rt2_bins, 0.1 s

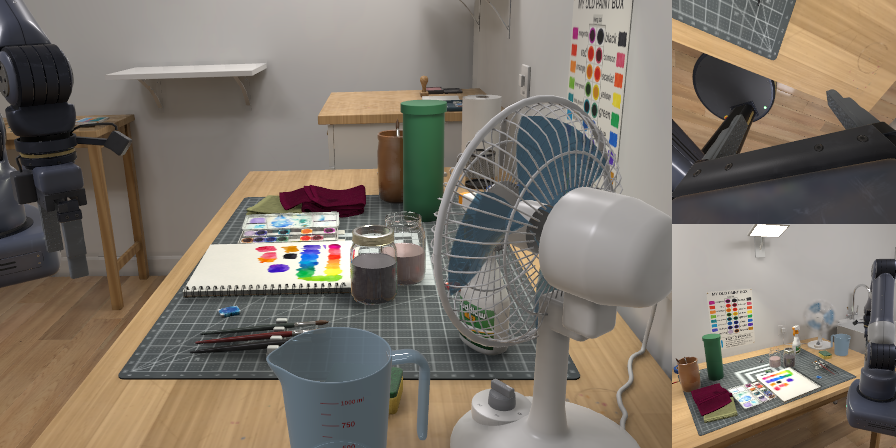R 108 -404 202, 0 0 -100, 0 -100 0, 110. Base. Camera -61 -1266 488, 54 79 -31, 82 -57 -4

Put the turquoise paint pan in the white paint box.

0 128 128 128 128 128 128 0 147 136 115
